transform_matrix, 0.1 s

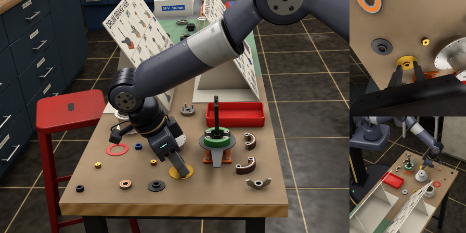R 536 -224 18, -42 -2 -91, 4 -100 0, 31. Camera 682 545 573, -16 -86 -48, -97 22 -7
matrix: 0.908 0.040 -0.417 0.536 0.035 -0.999 -0.021 -0.224 -0.417 0.004 -0.909 0.018; gripper: 0.031

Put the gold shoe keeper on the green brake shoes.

matrix: 0.909 0.040 -0.416 0.535 0.035 -0.999 -0.021 -0.223 -0.416 0.004 -0.909 0.018; gripper: 0.000
